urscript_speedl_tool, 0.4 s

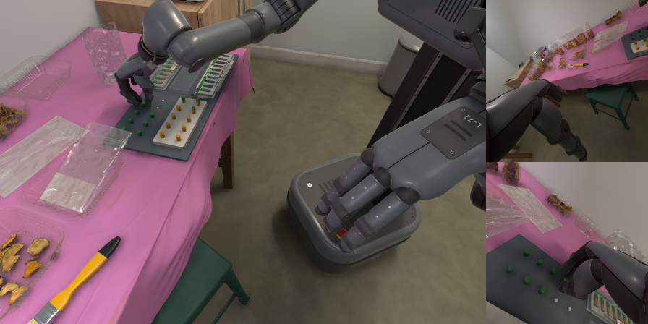R -254 436 546, -1 100 1, -97 -1 25, 13, tips 16 32 124, 25 61 125, 6 62 125, -13 40 66. L 153 270 162, 0 100 0, 93 0 37, 96, tips 17 13 122, 29 -106 123, 6 -107 125, -18 -107 121. Camera 1206, 0 78 62, 100 -1 0

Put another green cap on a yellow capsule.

speedl(in_tool([0.000, 0.000, 0.010, 0.00, 0.00, 0.00]), a=5) # right
rq_move(223) # right
set_thumb([0.000, 0.004, 0.000]) # right
set_index([0.000, -0.005, 0.000]) # right
set_middle([0.000, -0.007, 0.000]) # right
set_ring([0.000, 0.000, 0.000]) # right
speedl(in_tool([0.000, 0.000, 0.000, 0.00, 0.00, 0.00]), a=5) # left
rq_move(0) # left
set_thumb([0.000, 0.000, 0.000]) # left
set_index([0.000, 0.000, 0.000]) # left
set_middle([0.000, 0.000, 0.000]) # left
set_ring([0.000, 0.000, 0.000]) # left
